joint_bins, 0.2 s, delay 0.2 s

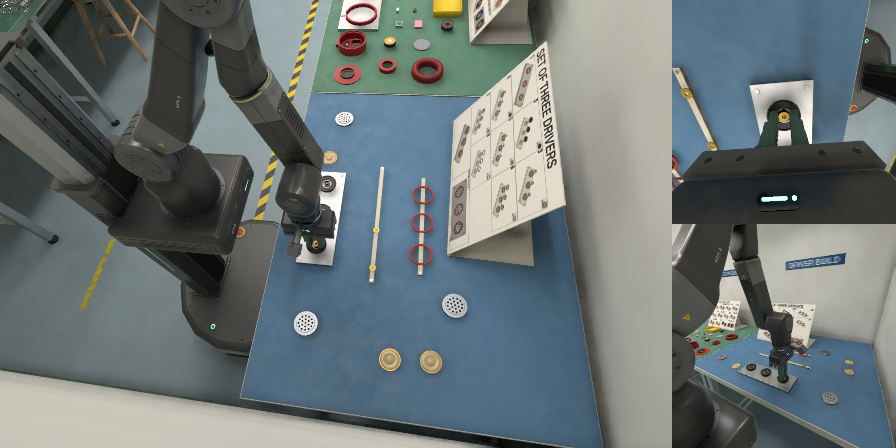R joints 3 44 119 0 17 87, 377 -82 36, 0 0 -100, -100 0 0, 15. Torso joints 493. Base. Camera 551 -449 840, -14 46 -88, 99 13 -9

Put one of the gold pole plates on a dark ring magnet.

128 128 128 128 128 128 70 128 128 128 128
